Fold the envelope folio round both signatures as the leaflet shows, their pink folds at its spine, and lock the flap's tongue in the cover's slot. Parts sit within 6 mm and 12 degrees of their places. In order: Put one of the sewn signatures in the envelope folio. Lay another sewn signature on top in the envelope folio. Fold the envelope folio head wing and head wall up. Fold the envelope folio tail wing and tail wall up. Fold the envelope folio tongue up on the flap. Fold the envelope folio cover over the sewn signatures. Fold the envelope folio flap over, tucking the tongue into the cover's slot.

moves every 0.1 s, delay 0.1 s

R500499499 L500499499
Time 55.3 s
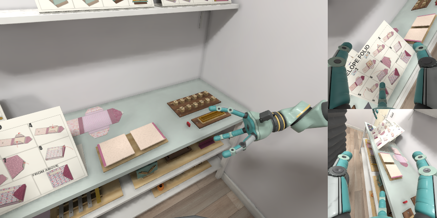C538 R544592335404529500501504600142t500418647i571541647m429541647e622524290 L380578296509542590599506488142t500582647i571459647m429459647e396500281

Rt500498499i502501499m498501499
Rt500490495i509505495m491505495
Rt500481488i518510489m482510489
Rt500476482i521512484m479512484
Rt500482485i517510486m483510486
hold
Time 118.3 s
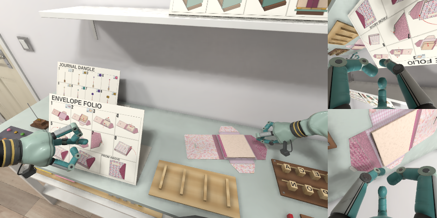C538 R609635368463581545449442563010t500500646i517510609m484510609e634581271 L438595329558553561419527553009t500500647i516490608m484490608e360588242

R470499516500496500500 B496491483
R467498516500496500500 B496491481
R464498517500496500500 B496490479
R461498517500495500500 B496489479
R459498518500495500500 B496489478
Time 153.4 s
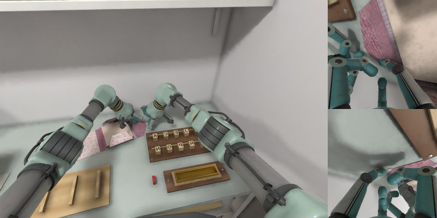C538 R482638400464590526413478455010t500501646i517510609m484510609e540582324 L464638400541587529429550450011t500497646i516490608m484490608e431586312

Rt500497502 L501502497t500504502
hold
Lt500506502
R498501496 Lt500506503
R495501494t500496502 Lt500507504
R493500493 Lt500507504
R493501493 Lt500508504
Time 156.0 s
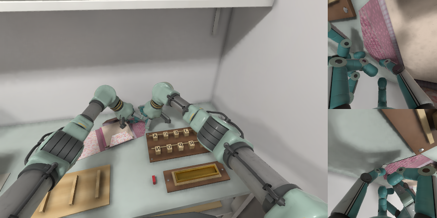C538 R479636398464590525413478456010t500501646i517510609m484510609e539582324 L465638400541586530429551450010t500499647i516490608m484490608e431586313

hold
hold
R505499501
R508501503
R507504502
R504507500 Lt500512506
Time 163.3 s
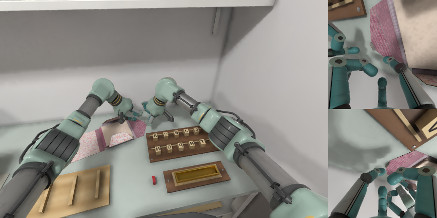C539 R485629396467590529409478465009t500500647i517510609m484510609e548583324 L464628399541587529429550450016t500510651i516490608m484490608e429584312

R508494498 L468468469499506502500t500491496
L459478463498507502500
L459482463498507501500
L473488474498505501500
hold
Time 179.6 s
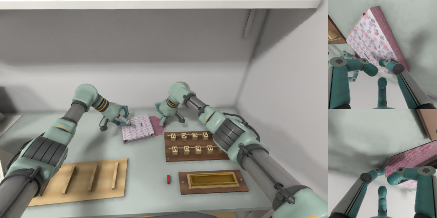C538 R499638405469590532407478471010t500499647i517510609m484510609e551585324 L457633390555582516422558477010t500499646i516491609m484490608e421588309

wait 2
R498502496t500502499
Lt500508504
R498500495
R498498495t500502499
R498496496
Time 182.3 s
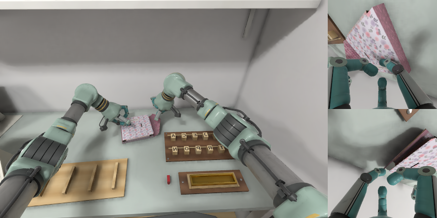C538 R493626402470590532406478472010t500501646i517510609m484510609e551581325 L457633390556582516422558477009t500500647i516491609m484490608e421588309

R479490492t500501500 Lt500509503
R481492492t500497501
R483496492
R483499493500502501500
R485505493498508507500
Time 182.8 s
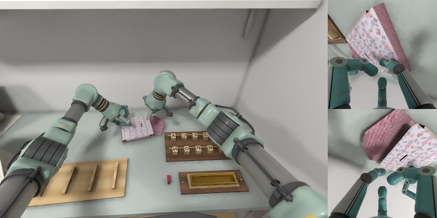C538 R483623399470590532406478472010t500501646i517510609m484510609e546579325 L457633390556582516422558477009t500500646i516491609m484490608e421588309

R487510492495514514500 Lt500508504
R491511493492518519500
R493509494491518521500e512517495
R494508494489518521500e510516495
R495507494487517521500
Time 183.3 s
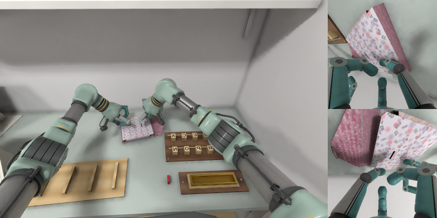C538 R477628397455584532412453499009t500500646i517510609m484510609e547586324 L457633390556582516422558477009t500500646i516491609m484490608e421588309

R496506495484516521500
R498506496484515520500
R499503497489510513500
R500500498495504506500
hold
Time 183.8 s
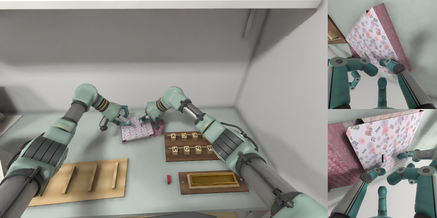C538 R475630395439575527431433529009t500500646i517510609m484510609e551593321 L457633390556582516422558477009t500500646i516491609m484490608e421588309

hold
hold
R517492496499500495500
R534486493497500491500 Lt500507504
R547485491496500489500
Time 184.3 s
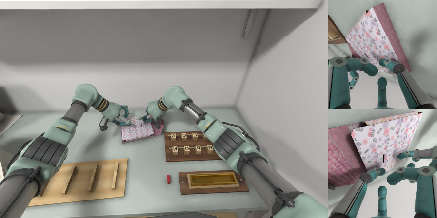C538 R479629394441577526429436530009t500500646i517510609m484510609e552592321 L457633390556581516422558477009t500500646i516491609m484490608e421588309

R549492489495498490500
R548500490496497491500 Lt500508504
R544506491496497492500
R535515492497498493500
R526521494498498495500
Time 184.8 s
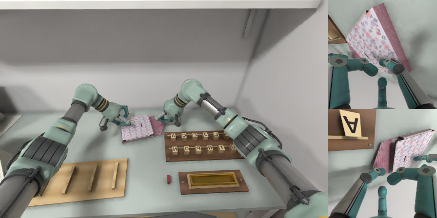C538 R501628390453586519420449532009t500500646i517510609m484510609e567589321 L457633390556582516422558477009t500500647i516491609m484490608e421588309

R514524496499498497500
R505520499
R499512499
hold
hold
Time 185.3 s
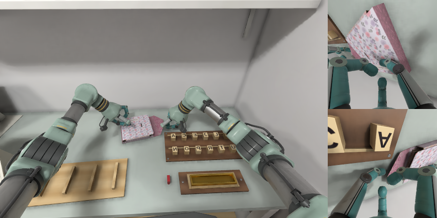C538 R506638389456588517417453531009t500500646i517510609m484510609e569593319 L457633390556582516422558477009t500500647i516491609m484490608e421588309

R500499499
hold
R498499499
R494499500
R492498501
R492498501
R493497500
R494495499
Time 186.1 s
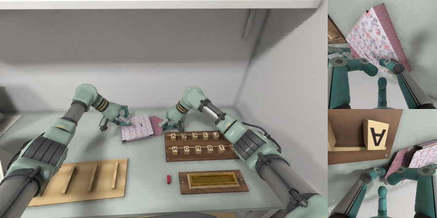C538 R504638389456588517417453531009t500500646i517510609m484510609e567593320 L457633390555582516422558477009t500500647i516491609m484490608e421588309

R494491499
R494489498
R493487498
R492485498
R489483499
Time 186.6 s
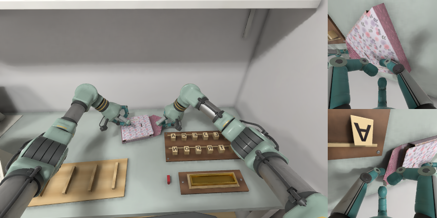C538 R500634389456588517417453531009t500500646i517510609m484510609e565591321 L457633390556582516422558477009t500500647i516491609m484490608e421588309

R486482499500500501500
R483484500500501502500
R480485501501501504500t500501500
R477488502502502505500
R474491502503502506500
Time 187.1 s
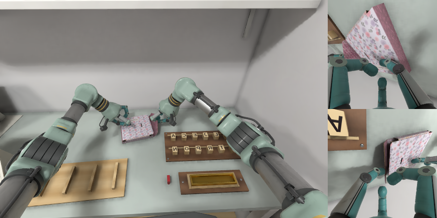C538 R493627390454587518419451531010t500499647i517510609m484510609e561587323 L457633390555582516422558477009t500500647i516491609m484490608e421588309

R473496503503502506500
R473501504503502507500
R477505505503502507500
R482507506503502507500 Lt500507503
R488507505503502507500t500501500
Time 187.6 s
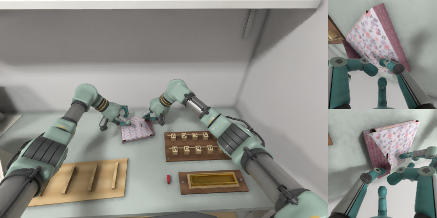C538 R481626392446581523425441531009t500500647i517510609m484510609e554589323 L457633390555582516422558477009t500500647i516491609m484490608e421588309

R492507503503502506500
R494506501502502505500
R495505500502501503500
R496504499501501502500t500499500
hold
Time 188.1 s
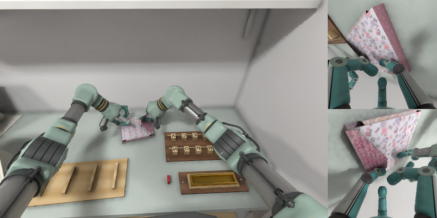C538 R476629395440575527432434531010t500502646i517510609m484510609e552593321 L457633390555582516422558477009t500500646i516491609m484490608e421588309

Rt500498500 Lt500508504
hold
Rt500498501
R501499499
hold
Rt500498501
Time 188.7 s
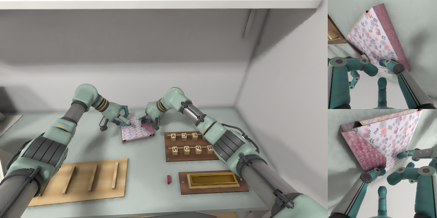C538 R476630395439574528432433531010t500500646i517510609m484510609e552594320 L457633390556582516422558477009t500500647i516491609m484490608e421588309

hold
hold
L499501497
hold
L498501497
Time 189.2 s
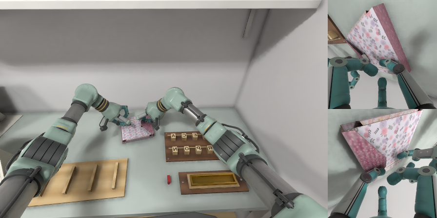C538 R476630395439574528432433531009t500500647i517510609m484510609e552594320 L457633390556582516422558477009t500500647i516491609m484490608e421588309

L498501497
Rt500499501 L497501497
hold
hold
hold
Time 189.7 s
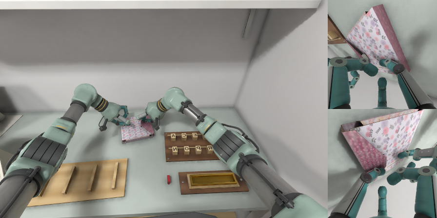C538 R476630395439574528432433531009t500500647i517510609m484510609e552594320 L456633390556582516422558477009t500500647i516491609m484490608e421588309

hold
L498501497
hold
hold
Lt500507504
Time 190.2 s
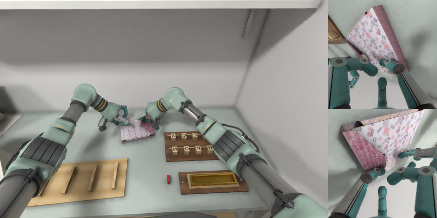C538 R476630395439574528432433531009t500500647i517510609m484510609e552594320 L456633390556582516422558477009t500500647i516491609m484490608e420588309

hold
L499502498
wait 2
Rt500499500 L499501498
hold
R500500499
R499501499 Lt500508503
R499502498
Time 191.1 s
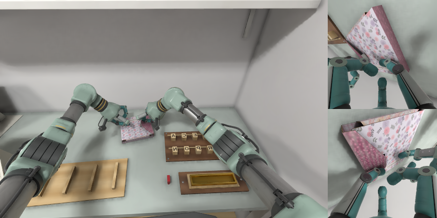C538 R476630395439574528432433531009t500500646i517510609m484510609e552594321 L456633390556582516422558477009t500500647i516491609m484490608e420588309

R500502498
hold
hold
hold
R500499499
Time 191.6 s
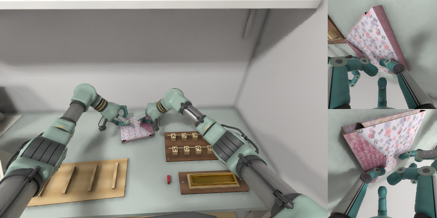C538 R475631395439574528432433531009t500500646i517510609m484510609e552594320 L456633390556582516422558477009t500500647i516491609m484490608e420588309

hold
hold
R499498499
R499499498
R499501498
R500502498t500500501
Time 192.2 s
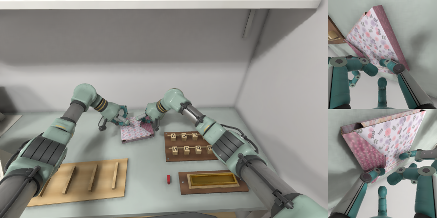C538 R475631395439574528432433531010t500500647i517510609m484510609e551594320 L456633390556582516422558477009t500500647i516491609m484490608e420588309

R500503499
R500502499
Lt500507504
R500496499t500498501
R500489499
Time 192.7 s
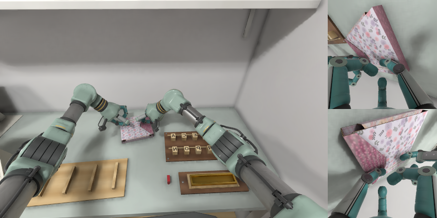C538 R475632395439574528432433531010t500502647i517510609m484510609e551595320 L456633390556582516422558477009t500500647i516491609m484490608e420587310

R500485499t500497501 Lt500507503
Rt500499500
Rt500501499
R501498498t500501499
hold
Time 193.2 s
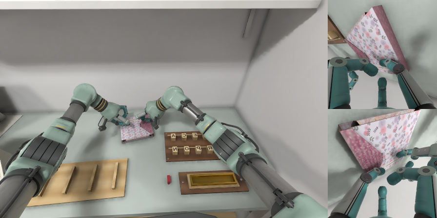C538 R475629395439574528432433531010t500500647i517510609m484510609e551593321 L456633390556582516422558477009t500500647i516491609m484490608e420587309

Lt500506503
hold
hold
hold
R501499500
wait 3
R502496488 L500498497
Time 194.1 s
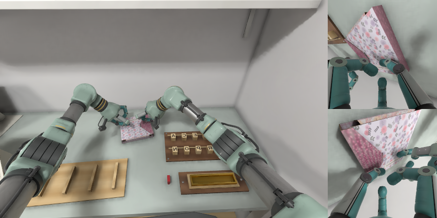C538 R475629395439574528432433531009t500500647i517510609m484510609e552593321 L456633390556582516422558477009t500500647i516491609m484490608e420587309

R504493477500502499500 L500494498501501501500
R503494470499506498500 L499486502505507505500
R499496469497510497500 L497479506510513509500
R495499468496513496500 L497480509515521513500t500498500
R494500469496515495500 L497487509518525517500t500495498
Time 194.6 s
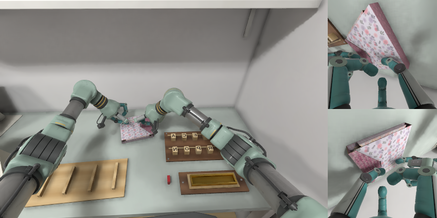C539 R476627385443576531433435537009t500500647i517510609m484510609e559597318 L455629391552584517417554487013t500506649i516491609m484490608e421585310

R493500469496516495500 L497492509520528519500
R493500470495516495500 L497494510521529519500t500497498
R493500469495516495500 L497495510520530518500
R492500470496516495500 L497496509519530518500
R491502472496515495500 L497498509517530518500
